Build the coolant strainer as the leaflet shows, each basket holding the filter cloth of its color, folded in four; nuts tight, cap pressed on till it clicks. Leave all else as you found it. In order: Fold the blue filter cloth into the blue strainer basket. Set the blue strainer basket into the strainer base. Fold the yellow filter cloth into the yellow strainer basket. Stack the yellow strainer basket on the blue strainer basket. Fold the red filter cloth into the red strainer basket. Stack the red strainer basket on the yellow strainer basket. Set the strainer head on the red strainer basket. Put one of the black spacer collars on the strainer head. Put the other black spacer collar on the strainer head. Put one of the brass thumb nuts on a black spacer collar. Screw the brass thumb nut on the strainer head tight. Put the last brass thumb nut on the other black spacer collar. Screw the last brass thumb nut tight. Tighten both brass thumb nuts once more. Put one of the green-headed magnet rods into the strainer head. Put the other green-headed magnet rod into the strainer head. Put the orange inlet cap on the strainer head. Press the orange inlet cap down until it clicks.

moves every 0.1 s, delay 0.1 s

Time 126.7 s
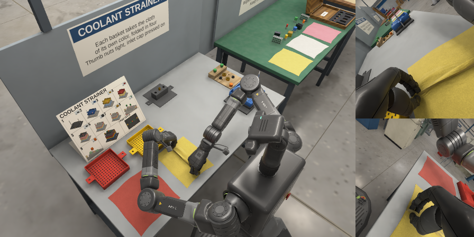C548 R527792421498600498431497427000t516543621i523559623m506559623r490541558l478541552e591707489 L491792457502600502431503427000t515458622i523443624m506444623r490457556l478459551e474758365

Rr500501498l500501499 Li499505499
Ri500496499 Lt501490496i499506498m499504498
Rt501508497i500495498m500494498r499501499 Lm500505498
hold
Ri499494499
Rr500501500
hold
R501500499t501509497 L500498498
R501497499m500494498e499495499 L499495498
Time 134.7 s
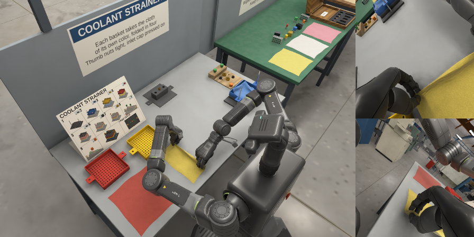C548 R534789428482597481434474430000t516543622i523558625m506557625r490543556l478542551e617721496 L496789463483597481433474430000t516458622i523444624m506445623r490457556l478459551e479747381

hold
R501499499t500507497i500495498m500496498 L500499499t501492497i499504499m500502499
R502499500t500495501i500503500m500504500r500500503l501498502 L501498500t500504500i500495501m500494501r500501504l500500502
R502499501t499481502i501512500m500514500r500496506l501497506 L502498501t499518502i501485501m500484502l500501503
R502498501t499477503i500516501m500517501r500498505l501498507 L503498501t499522502i501482501m500481502r500502508l501502507
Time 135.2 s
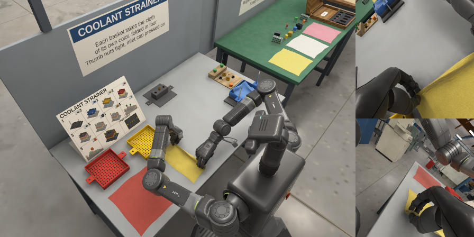C548 R535789428482597481434474430001t516542622i523559625m506558624r490543557l478542551e617721496 L496789463483597481433475430000t516458622i523444625m506444623r490457557l478459552e479747381

R502498501t499481502l500499505 L503499501t499519502
R502498501r500500502l500500504 L502499501
R502499501r500500502l500500502e502498500 L502498501r500500502l500500502
Rr500500502 L502498501
R502499501r500500502 L502498501
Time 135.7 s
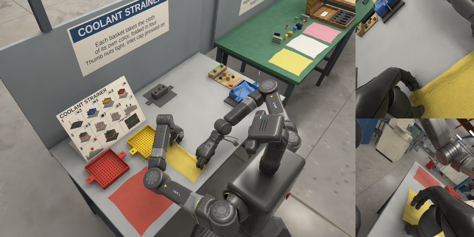C548 R536789429482597481434474430040t515520625i523574626m506574625r490541563l478539559e619721496 L497789464483597481433475430040t515481625i524426626m506425625r490459565l479461559e480747382

R502498501r500500502 L502499501
R502498501 L502499500
R502499500r500500501 L502499500
R502499500 L502498501
R502497501 L502496501
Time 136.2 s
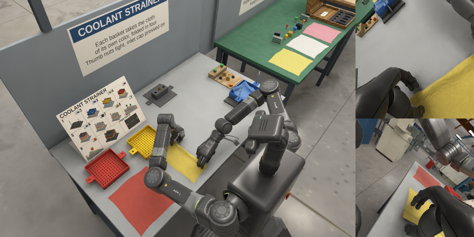C548 R537789430482597481434474430040t515519625i523574626m506574625r490541565l478539560e621721496 L498789465483597481433474430041t515481625i524426626m506425625r490459565l479461559e480747383

R503488502 L503488502
R504479503 L504479503
R503475501503500497500 L503475502504499497500
R501478499507501493500 L501477499507498494500
R498481497510502490500e478463497 L498481496510498491500
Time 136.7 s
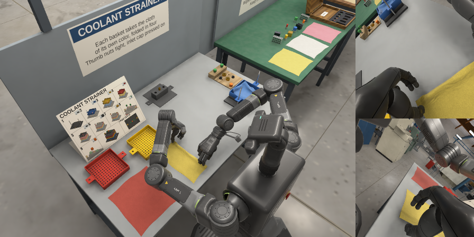C548 R538783432483597482434475429040t515519625i523574626m506574625r490541566l478539560e624719495 L500783467484597483433476429041t515481625i524426626m506425625r490459565l479461559e481744385

R497485496511502490500e475462494 L497485496511498490500
R498489497510502491500 L497490496510498491500
R500494498508502492500 L499494498508499493500
R500496499505501495500 L501496499505499496500
hold
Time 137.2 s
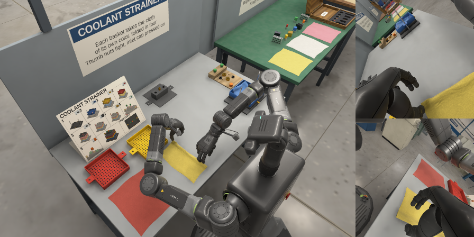C548 R538776432498600498429498430040t515519625i523574626m506574625r490541566l478539560e614703493 L499776466498600498434498425041t515481625i524426626m506425625r490459565l479461559e477748377

L501499499
hold
hold
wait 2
R500499497 L500499498
hold
